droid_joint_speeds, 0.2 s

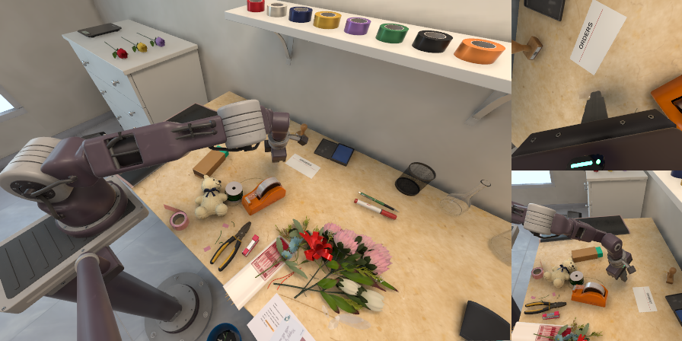R joints 43 79 52 87 -74 34 -99, 644 -113 41, 27 18 -94, -68 -66 -32, 0. Camera 169 -410 632, 49 41 -77, 65 -76 0

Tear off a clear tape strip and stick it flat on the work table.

[0.16, 0.19, 0.20, -0.14, 0.20, 0.02, -0.40, 1.00]
